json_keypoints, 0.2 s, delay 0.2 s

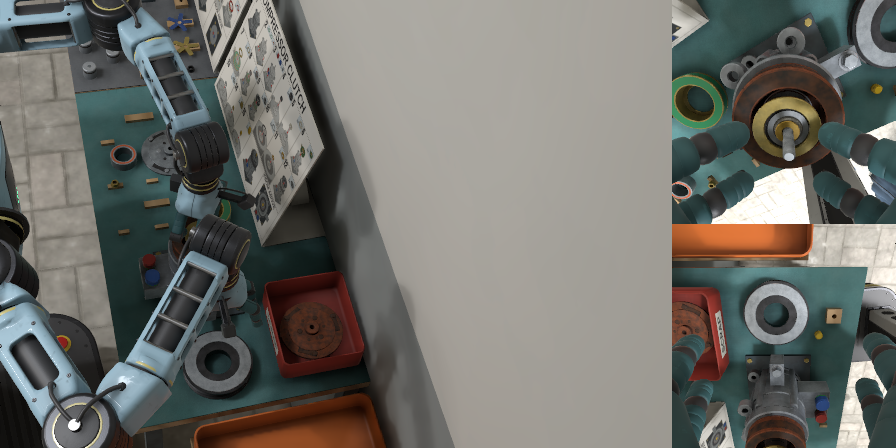R 370 -306 233, 0 1 -100, -100 9 0, 108, tips 18 -62 131, 19 62 131, -19 63 131, -19 -63 131. L 400 -108 190, -1 1 -100, -57 -82 0, 39, tips 19 28 112, 19 -28 112, -19 -27 112, -19 27 112. Base. Camera 135 -960 1553, 30 48 -82, 93 -35 13
{"right": {"points": [369.7, -307.4, 353.2, 433.8, -311.5, 233.2, 305.9, -300.2, 233.2], "thumb": [18.4, -62.3, 131.2], "index": [18.6, 62.2, 131.2], "middle": [-18.6, 62.6, 131.4], "ring": [-18.6, -62.6, 131.3]}, "left": {"points": [401.6, -108.7, 309.9, 383.5, -131.9, 189.9, 417.3, -83.3, 190.0], "thumb": [18.5, 27.6, 112.1], "index": [18.6, -27.8, 112.0], "middle": [-18.6, -27.4, 111.7], "ring": [-18.6, 27.3, 112.2]}, "base": [0.0, 0.0, 0.000]}

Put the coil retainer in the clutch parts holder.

{"right": {"points": [368.6, -315.9, 356.3, 432.2, -321.4, 236.1, 304.2, -310.0, 236.6], "thumb": [18.5, -62.9, 131.2], "index": [18.6, 63.1, 131.3], "middle": [-18.6, 62.8, 131.5], "ring": [-18.6, -63.1, 131.3]}, "left": {"points": [401.6, -110.2, 281.2, 384.3, -135.1, 161.4, 418.3, -86.2, 161.1], "thumb": [18.5, 28.1, 112.7], "index": [18.6, -28.6, 112.4], "middle": [-18.6, -27.0, 111.7], "ring": [-18.6, 26.9, 111.6]}, "base": [-0.1, 0.1, 0.000]}
